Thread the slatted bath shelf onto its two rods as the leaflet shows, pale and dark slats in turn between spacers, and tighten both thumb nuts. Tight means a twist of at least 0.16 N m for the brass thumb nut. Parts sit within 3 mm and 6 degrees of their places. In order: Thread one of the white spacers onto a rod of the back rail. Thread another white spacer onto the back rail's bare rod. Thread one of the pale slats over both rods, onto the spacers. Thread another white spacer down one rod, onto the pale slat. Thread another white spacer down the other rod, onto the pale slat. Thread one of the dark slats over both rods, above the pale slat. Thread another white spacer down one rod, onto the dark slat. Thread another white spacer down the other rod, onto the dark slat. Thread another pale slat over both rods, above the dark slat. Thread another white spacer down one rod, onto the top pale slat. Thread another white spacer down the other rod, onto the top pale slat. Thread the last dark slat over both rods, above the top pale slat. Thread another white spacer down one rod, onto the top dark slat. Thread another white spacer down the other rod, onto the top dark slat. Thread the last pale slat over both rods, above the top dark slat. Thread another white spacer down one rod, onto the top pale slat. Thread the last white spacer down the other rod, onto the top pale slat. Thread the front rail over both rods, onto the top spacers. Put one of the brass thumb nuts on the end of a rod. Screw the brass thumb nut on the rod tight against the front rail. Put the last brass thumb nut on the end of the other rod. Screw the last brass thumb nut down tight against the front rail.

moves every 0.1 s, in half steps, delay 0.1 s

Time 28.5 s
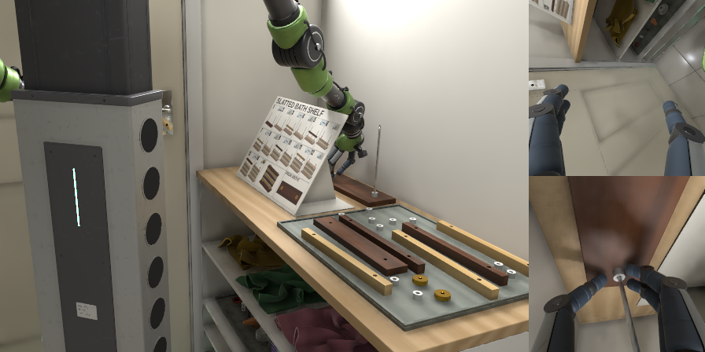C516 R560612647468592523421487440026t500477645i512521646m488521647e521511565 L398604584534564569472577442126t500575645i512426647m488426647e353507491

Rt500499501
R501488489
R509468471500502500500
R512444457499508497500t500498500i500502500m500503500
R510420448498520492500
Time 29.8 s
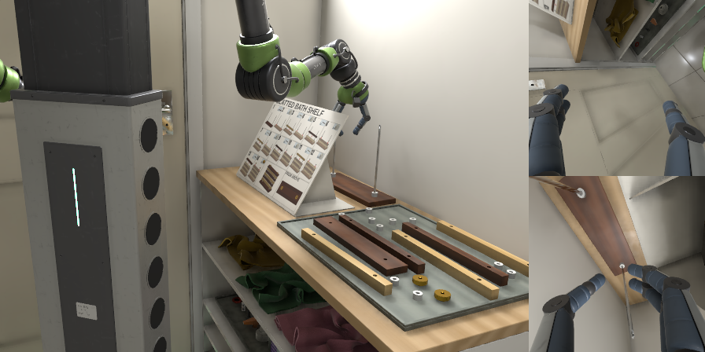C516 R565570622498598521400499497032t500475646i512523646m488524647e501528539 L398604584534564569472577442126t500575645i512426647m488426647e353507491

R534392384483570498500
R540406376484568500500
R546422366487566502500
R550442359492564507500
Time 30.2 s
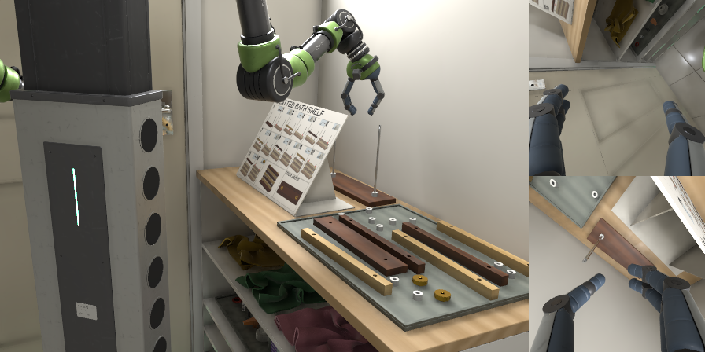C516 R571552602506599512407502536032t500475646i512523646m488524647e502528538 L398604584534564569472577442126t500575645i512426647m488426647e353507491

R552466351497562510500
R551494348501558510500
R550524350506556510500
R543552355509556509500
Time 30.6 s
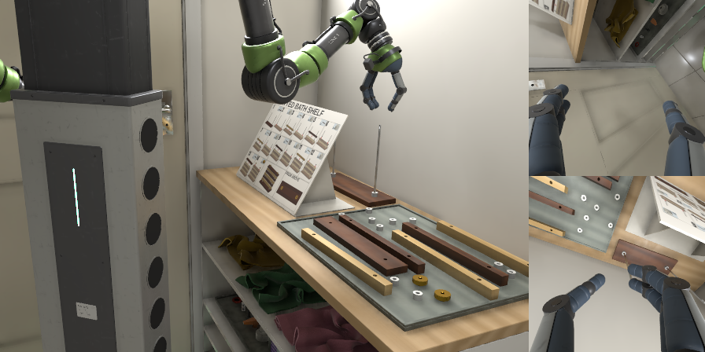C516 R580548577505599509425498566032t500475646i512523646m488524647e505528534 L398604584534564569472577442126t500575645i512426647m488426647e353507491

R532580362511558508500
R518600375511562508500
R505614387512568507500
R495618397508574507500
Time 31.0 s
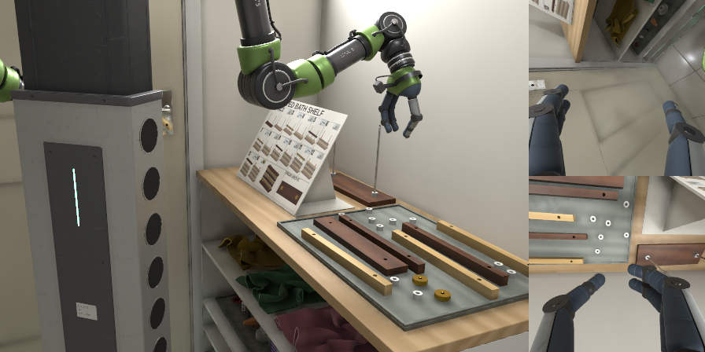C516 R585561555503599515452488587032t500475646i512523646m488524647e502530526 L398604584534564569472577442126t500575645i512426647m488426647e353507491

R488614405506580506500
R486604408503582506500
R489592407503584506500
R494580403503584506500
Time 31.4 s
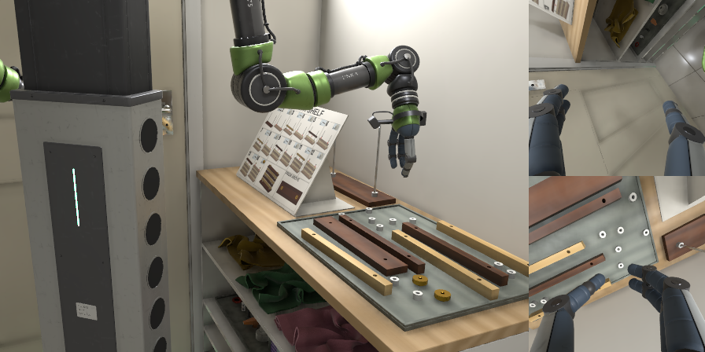C516 R584580539507598517497483599032t500475646i512523646m488524647e498531521 L398604584534564569472577442126t500575645i512426647m488426647e353507491

R501568398503584506500
R509560391504584505500
R519554383503584504500
R526550373503584504500
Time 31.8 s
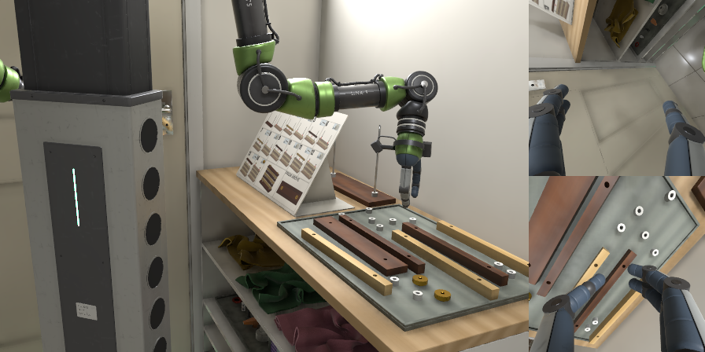C516 R585592521511598515545481587032t500475646i512523646m488524647e500531519 L398604584534564569472577442126t500575645i512426647m488426647e353507491

R533544365504584502500
R536538367504576500500
R534530384503564499500
R527522412500546500500
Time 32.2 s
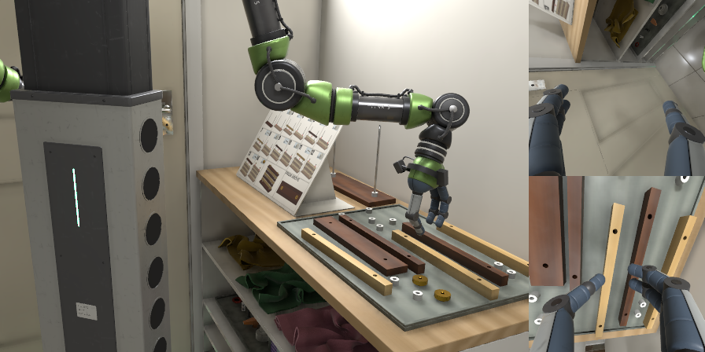C516 R591600499517598511580480557032t500475646i512523646m488524647e510529515 L398604584534564569472577442126t500575645i512426647m488426647e353507491

R516512445500530500500
R510504469500516500500
R505502482500510500500
R506500485498508499500
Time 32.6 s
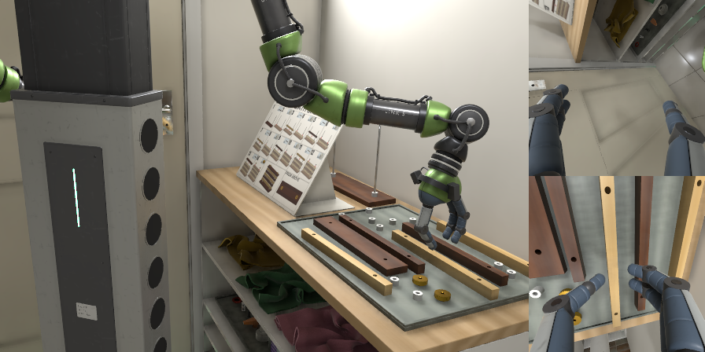C516 R594603489518598509589480541032t500475646i512523646m488524647e517526510 L398604584534564569472577442126t500575645i512426647m488426647e353507491

R503502486498508499500
R502502488
R502500492501504498500
hold
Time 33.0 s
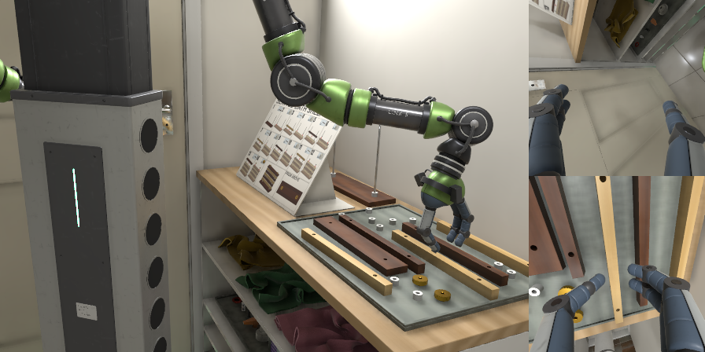C516 R595603486519598508590480538032t500475646i512523646m488524647e519526509 L398604584534564569472577442126t500575645i512426647m488426647e353507491

hold
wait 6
R496498503
hold
R498500504
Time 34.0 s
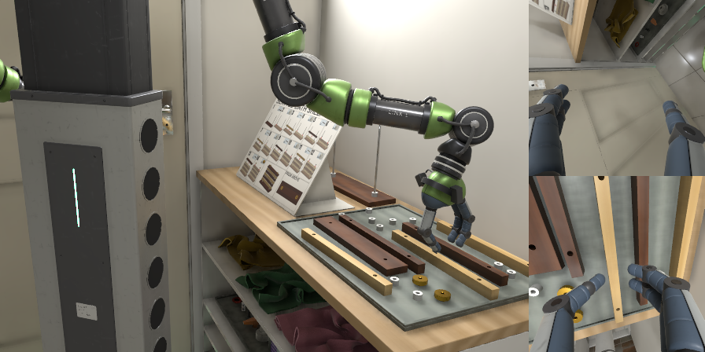C516 R595603486519598508590479537032t500475646i512523646m488524647e519525509 L398604584534564569472577442126t500575645i512426647m488426647e353507491

hold
hold
hold
R499518502
R499538502
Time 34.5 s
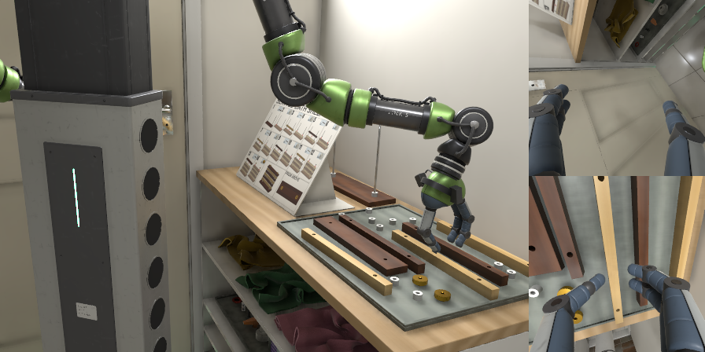C516 R595604486519598508590479537032t500475646i512523646m488524647e519525509 L398604584534564569472577442126t500575645i512426647m488426647e353507491

R499550502
R499546502t500505500i500496500m500495500
R497532501t500506500i500495500
Rt500506500m500495500
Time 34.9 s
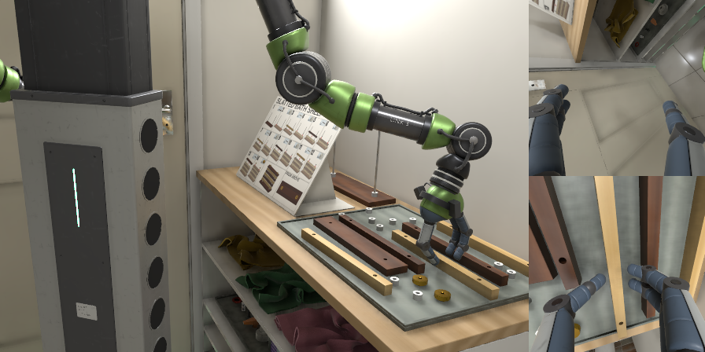C516 R595611487519598508590479537028t500477646i512522646m488522647e521524509 L398604584534564569472577442126t500575645i512426647m488426647e353507491

Rt500506500i500495500m500494500
Rt500506500i500495500m500495500
Rt500506500i500495500m500494500
Rt500501499i500498500m500499499
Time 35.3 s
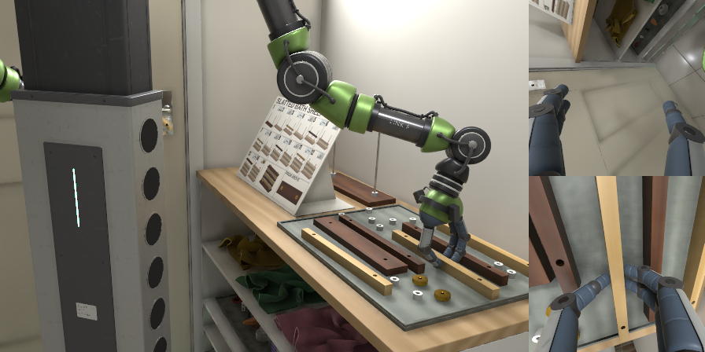C516 R595613487519598508590479537016t500483646i512517647m488517647e522524509 L398604584534564569472577442126t500575645i512426647m488426647e353507491

R499500502t500508496i500495498m500494497
R499494502500498500500t500515493i500490496m500488495
R498466508500494500500t500520491i500486494m500484494
R495434518498486499500
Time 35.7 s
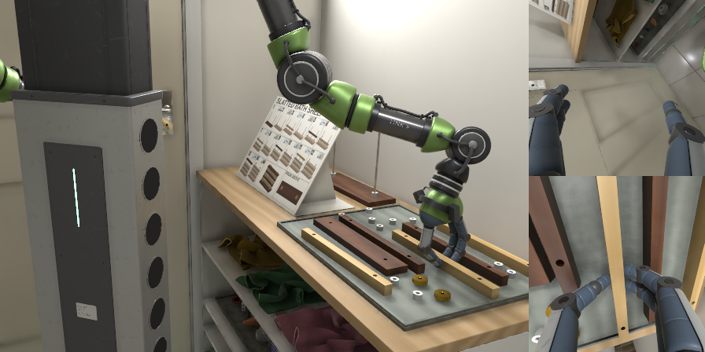C516 R595612487519598508590479538013t500485645i512515646m488515646e522524509 L398604584534564569472577442126t500575645i512426647m488426647e353507491

R487414545498462499500i500486494
R478408574497438496500
R471410596499422497500
R467416605499416497500
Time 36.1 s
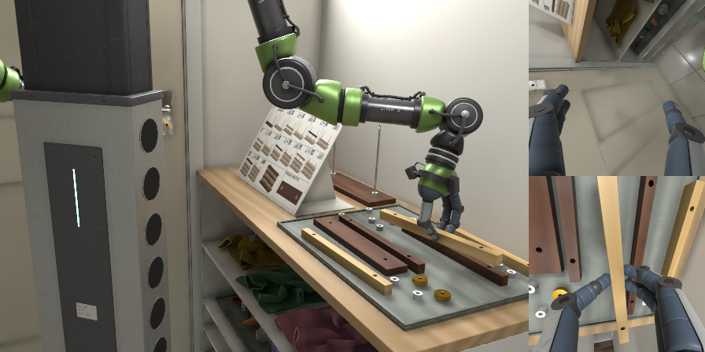C516 R593599495518598512578479558013t500485645i512515646m488515646e514527512 L398604584534564569472577442126t500575645i512426647m488426647e353507491

R466422609499414497500
R465426611502412496500
R465430611502412496500
R465432611501414498500
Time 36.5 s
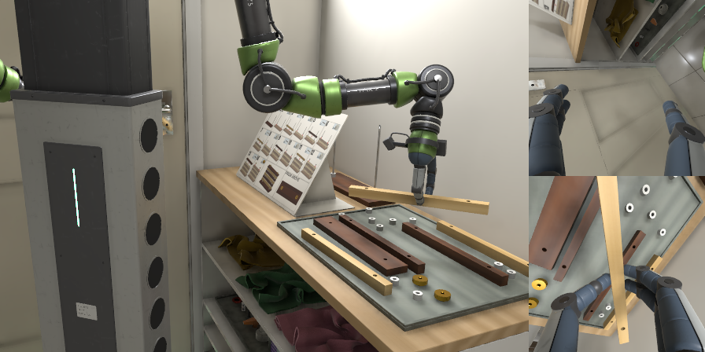C516 R588585514512597519540478589013t500485645i512515646m488515646e503530517 L398604584534564569472577442126t500575645i512426647m488426647e353507491

R464436612501414498500
R463436614503414499500
R464436615503414499500
R466432616503414499500
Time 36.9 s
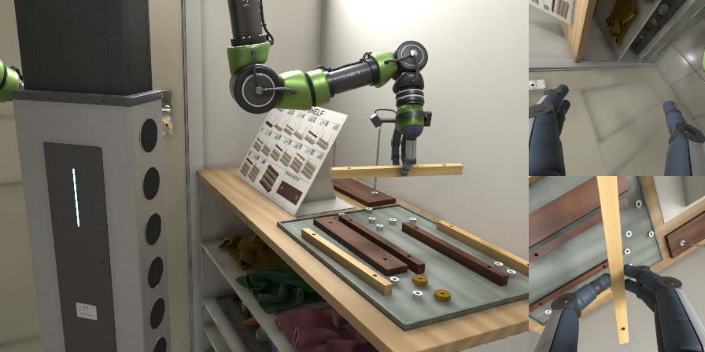C516 R581574533502597523491477597013t500485645i512515646m488515646e496531519 L398604584534564569472577442126t500575645i512426647m488426647e353507491

R472428617505414498500
R477424617505414498500
R482424620507414499500
R485428627507412499500
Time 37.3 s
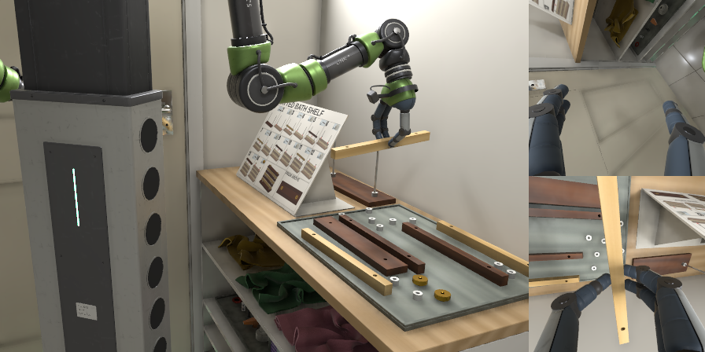C516 R577562553491597523445476580013t500485645i512515646m488515646e496531522 L398604584534564569472577442126t500575645i512426647m488426647e353507491

R485438631504414500500
R483448635503414499500
R481460640503414499500
R476470644500414500500
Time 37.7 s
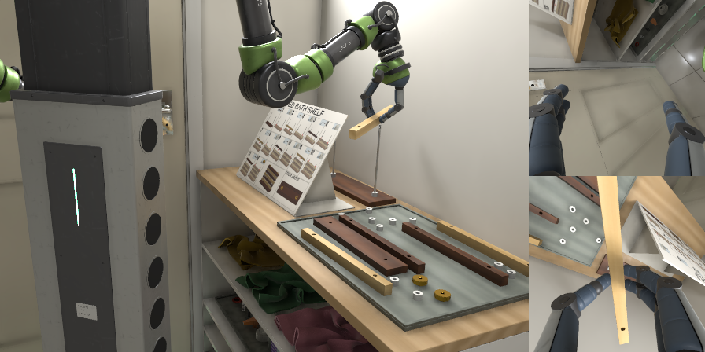C516 R574552575480597517413475542013t500485645i512515646m488515646e503530528 L398604584534564569472577442126t500575645i512426647m488426647e353507491

R470484650498414499500
R468494654496414498500
R464506654496418495500
R464514645495424493500
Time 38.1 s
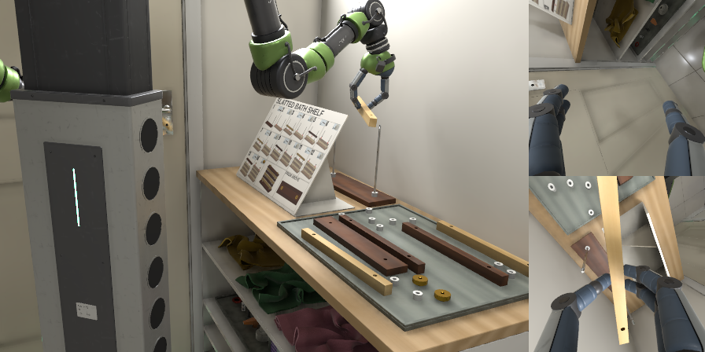C516 R569550600475597503403476495013t500485645i512515646m488515646e509526540 L398604584534564569472577442126t500575645i512426647m488426647e353507491

R468518617497442494500
R476516585498458495500
R484512550500474496500
R491508529
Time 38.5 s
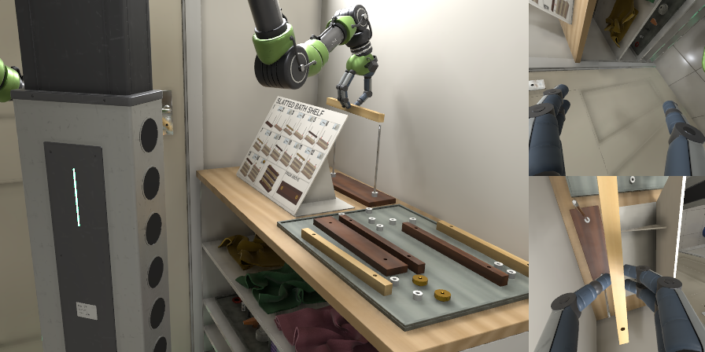C516 R564553619480598492410478463013t500485645i512515646m488515646e511522551 L398604584534564569472576442126t500575645i512426647m488426647e353507491

R493504517501492498500
R495504513501492498500
R495502509
hold
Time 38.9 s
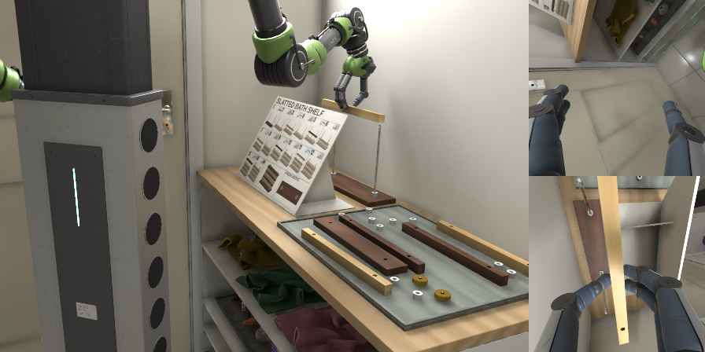C516 R563554623481598491412479458013t500485645i512515646m488515646e511521553 L398604584534564569472577442126t500575645i512426647m488426647e353507491

hold
hold
R499498497
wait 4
R499498497
R498498495
hold
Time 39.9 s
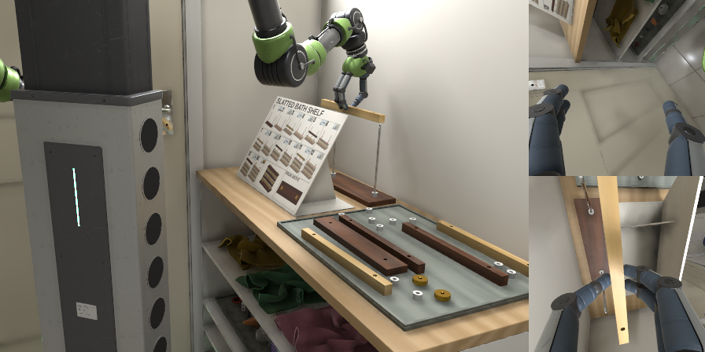C516 R563554623482598491412480457013t500485645i512515646m488515646e511521553 L398604584534564569472577442126t500575645i512426647m488426647e353507491

hold
hold
R513500505500500496500
R526504512501500494500
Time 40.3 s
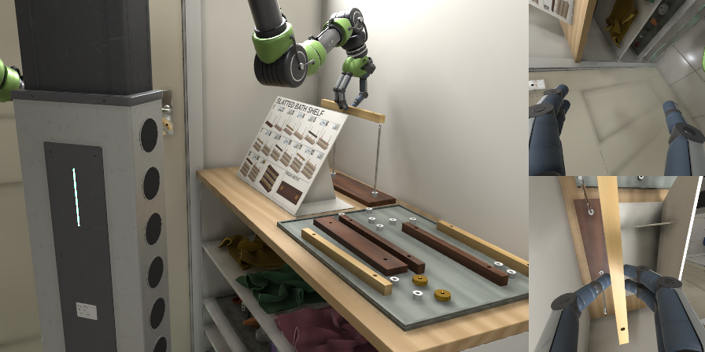C516 R563554623482598491412480457013t500485645i512515646m488515646e511521553 L398604584534564569472577442126t500575645i512426647m488426647e353507491

R531508515500500491500
R528514511502500492500
R517516507
R508518502
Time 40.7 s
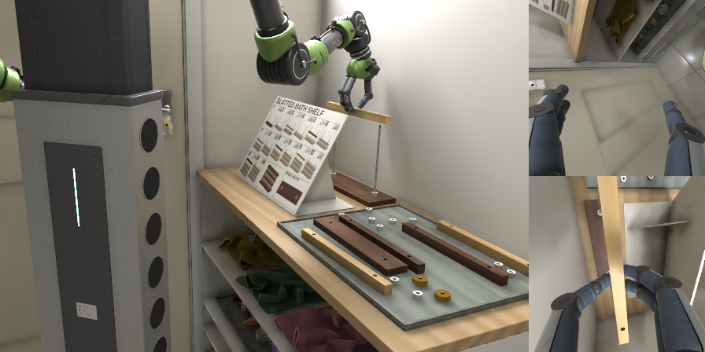C516 R569556625486599492411484457013t500485645i512515646m488515646e512520554 L398604584534564569472577442126t500575645i512426647m488426647e353507491

R501518498
R499520497
R499520497
R498518499
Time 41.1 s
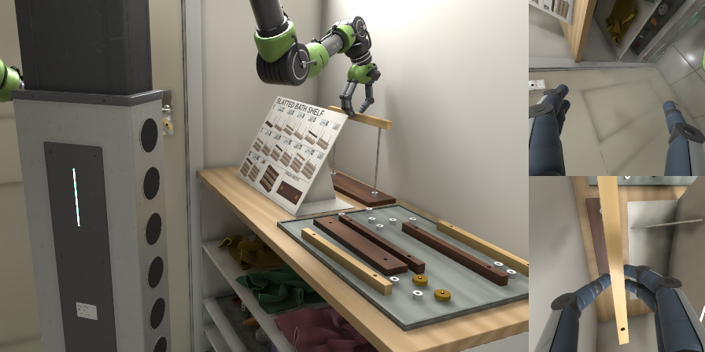C516 R569560626486599492411484457013t500485645i512515646m488515646e512520554 L398604584534564569472577442126t500575645i512426647m488426647e353507491

hold
hold
hold
hold
R497518496
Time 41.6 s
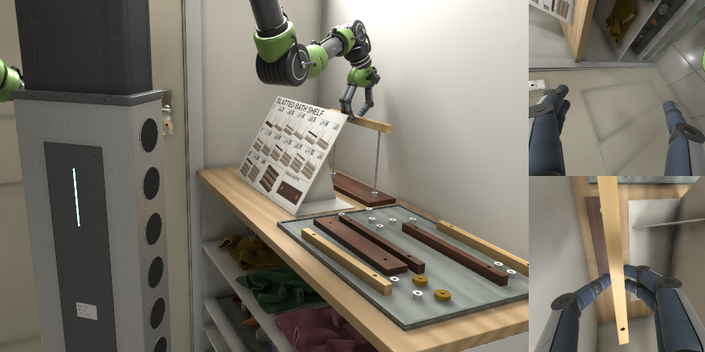C516 R569562626486599492411484457013t500485645i512515646m488515646e512521553 L398604584534564569472577442126t500575645i512426647m488426647e353507491

R499542497
R499572497t500517493i500485494
R499592497
R497606496
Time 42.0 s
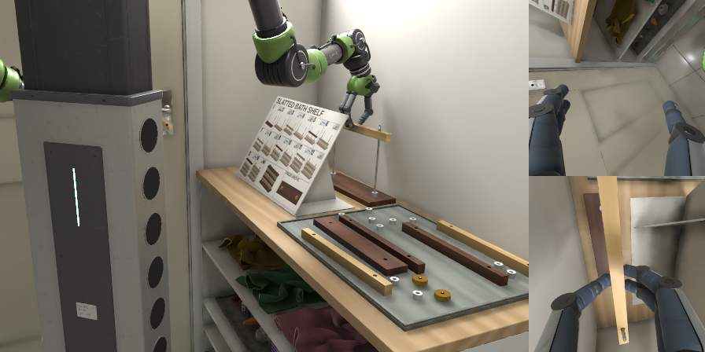C516 R569570626486599492411484457013t500485645i512515646m488515646e511521553 L398604584534564569472577442126t500575645i512426647m488426647e353507491

R497612496
R498614499500500500500
R498612499
R498608499499500502500
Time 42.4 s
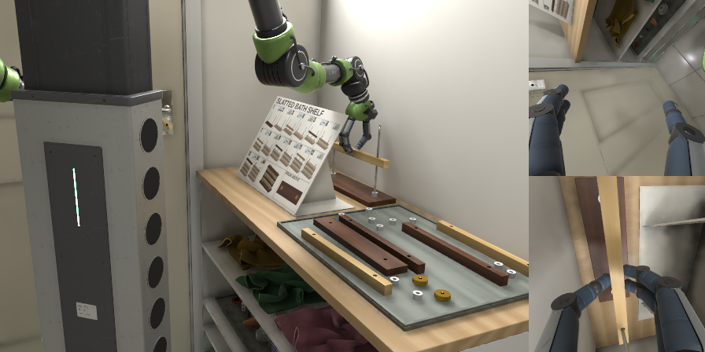C516 R569590626486599491411484457013t500485645i512515646m488515646e511521553 L398604584534564569472577442126t500575645i512426647m488426647e353507491

R499598497
R499574497
R497550496500500500500
R498524499
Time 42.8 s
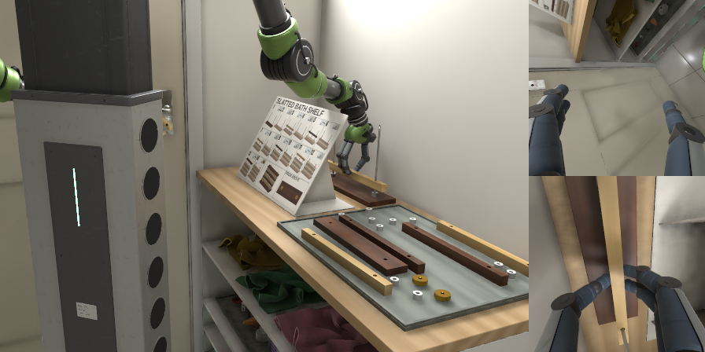C516 R569606626485598491411482457013t500485645i512515646m488515646e514518557 L398604584534564569472577442126t500575645i512426647m488426647e353507491

R498510499t500513494i500489495m500489496
Rt500505499i500496499m500496499
Rt500499500i500501500m500501500
Rt500498500i500502500m500502500
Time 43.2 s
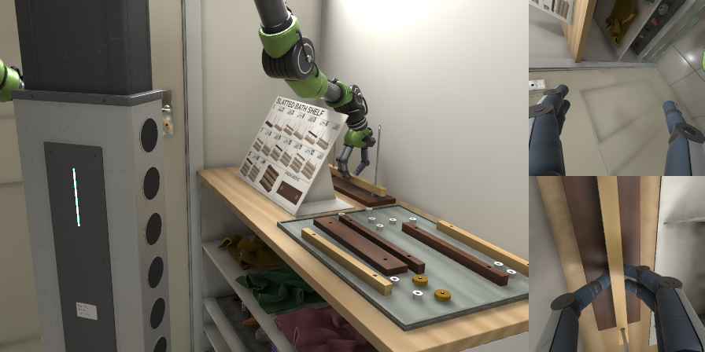C516 R569608626485598491411482457014t500484645i512516646m488515646e515517558 L398604584534564569472577442126t500575645i512426647m488426647e353507491

Rt500497500i500503500m500503500
Rt500496500i500504500m500504500
Rt500493500i500506500m500506500
hold
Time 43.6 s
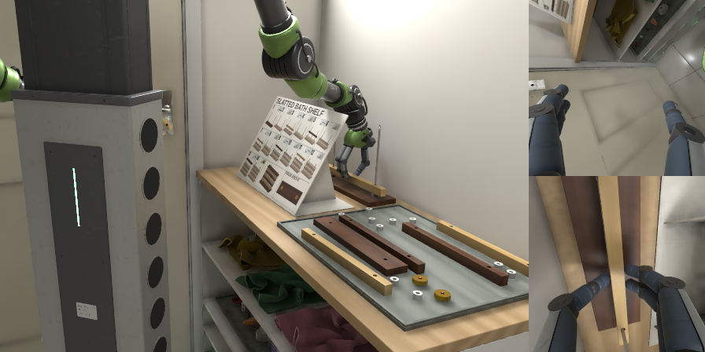C516 R569608626485598491411482457022t500481645i512519646m488519647e515517558 L398604584534564569472577442126t500575645i512426647m488426647e353507491

hold
hold
hold
hold
R497464496
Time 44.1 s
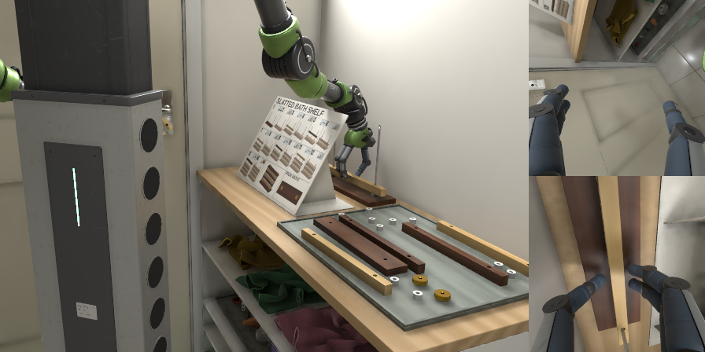C516 R569608626485598491411482457030t500476645i512523646m488523647e515517558 L398604584534564569472577442126t500575645i512426647m488426647e353507491

R494426490500502500500t500504500i500496500m500496500
R488384475499506497500t500503500i500498500m500498500
R481362455497508496500t500509497i500494498m500493498
R478350440496510495500t500502500i500499500m500498500
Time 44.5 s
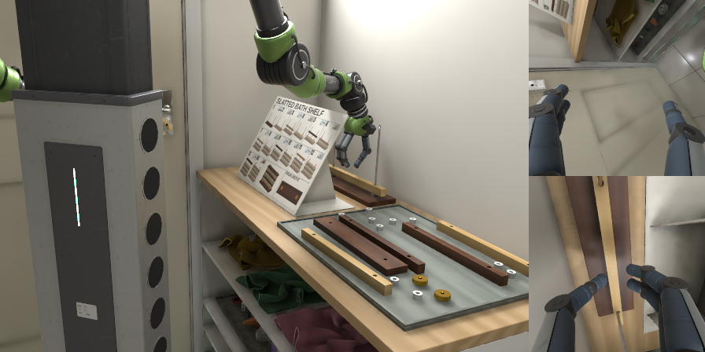C516 R568595624486599491410483459025t500479645i512521646m488521647e512521554 L398604584534564569472577442126t500575645i512426647m488426647e353507491

R479350427496512495500t500507498i500494499m500494499
R488356414495514497500t500498501i500500501m500501501
R498368399496516498500t500503500i500498500m500497500
R517392382498516499500t500496502i500502501m500502501
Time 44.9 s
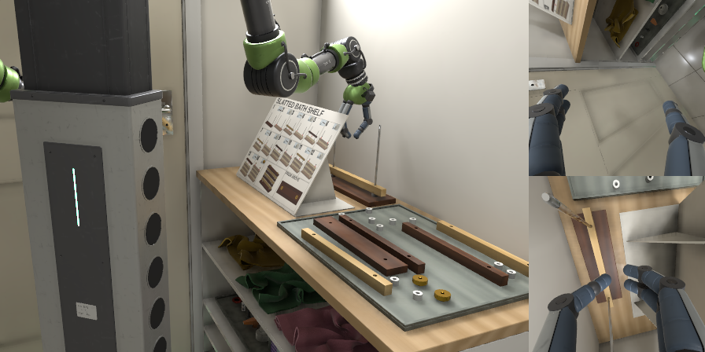C516 R566571611488599491407486466017t500483644i512518646m488517646e505526543 L398604584534564569472577442126t500575645i512426647m488426647e353507491

R534426366501516498500t500497501
R551480361502516496500
R559530363505516496500
R557576374504516493500
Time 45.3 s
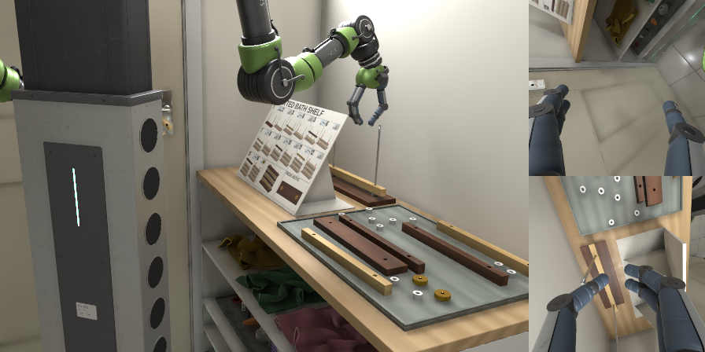C516 R572560590489599493404488474021t500480645i512519646m488518647e502529534 L398604584534564569472577442126t500575645i512426647m488426647e353507491

R550602384505516491500
R537618390503516490500
R529624393503516490500
R521628395504514489500
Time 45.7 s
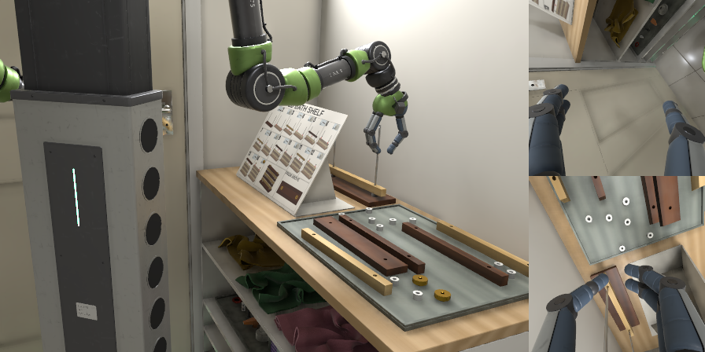C516 R581577570493600497402492483022t500480645i512519646m488518647e496531524 L398604584534564569472577442126t500575645i512426647m488426647e353507491

R517626398504514489500
R512610411503512490500
R507588429502508492500
R505560453501506494500
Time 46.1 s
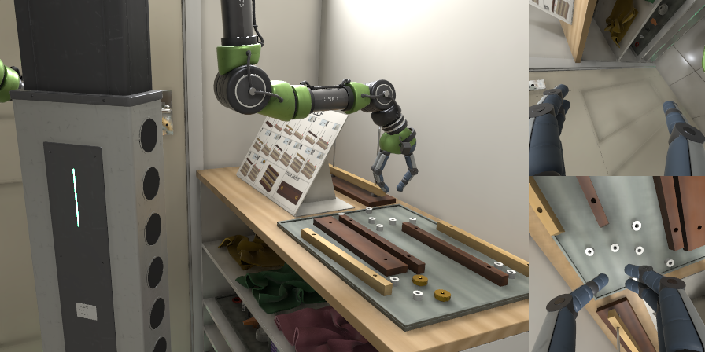C516 R584597554497600500400497491022t500480645i512519646m488518647e490532519 L398604584534564569472577442126t500575645i512426647m488426647e353507491

R502536471
R502520483500502496500
R500514488
R499508493
